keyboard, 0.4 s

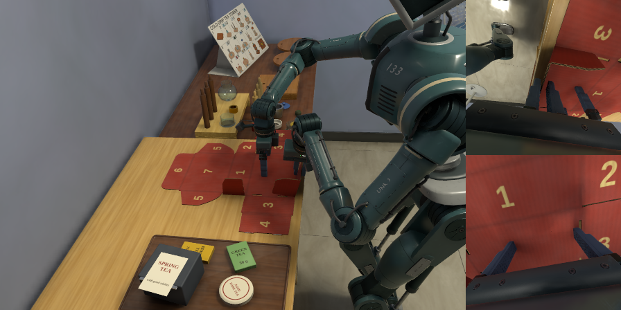R 27 863 1171, -2 100 0, 15 0 99, 110. L 127 813 1044, -7 96 28, -98 -12 16, 13. Base. Camera 878, -6 57 82, 100 10 0

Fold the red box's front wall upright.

L> a1 f10 w1 l4 x4
